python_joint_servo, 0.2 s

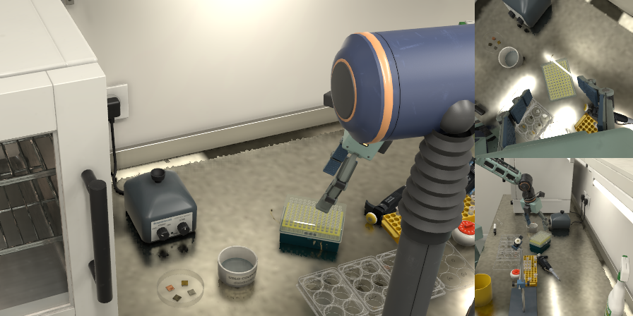R joints 7 24 49 106 -1 47 -60, 397 336 139, -5 34 -94, 99 15 0, 108. Torso joints 361. Camera -804 128 1068, 77 25 -59, 35 -94 5
arm.servo_j([0.124, 0.423, 0.857, 1.855, -0.020, 0.824, -1.052])
arm.gripper.move(0.108)
torso.move(0.361)

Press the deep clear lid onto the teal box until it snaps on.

arm.servo_j([0.059, 0.497, 0.806, 1.866, -0.074, 0.740, -1.013])
